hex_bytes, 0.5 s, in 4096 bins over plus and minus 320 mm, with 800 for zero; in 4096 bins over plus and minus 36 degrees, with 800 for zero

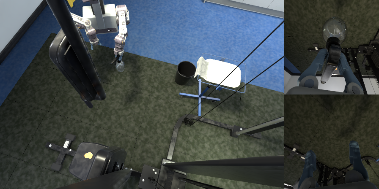R -393 1210 1018, 0 100 0, 80 0 60, 72. L -167 1132 835, -14 97 -19, 81 0 -58, 19. Base. Camera 1526, 3 92 40, 100 -3 0

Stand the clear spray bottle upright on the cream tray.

800800800800800800000800800800800800800FFF96D8D190B
